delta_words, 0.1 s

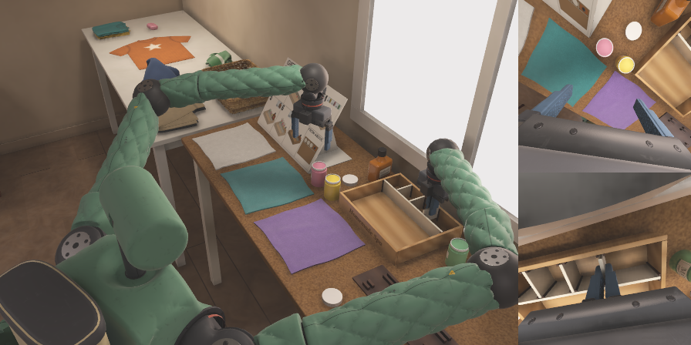R 487 999 1149, 0 100 0, 40 0 -91, 5. L 130 827 1304, 0 100 0, 76 0 -65, 110. Base. Camera 1057, -2 59 81, 100 4 0

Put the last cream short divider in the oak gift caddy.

R down 7 tipaway 0 close 5 L right 0 tipaway 0 B500500500
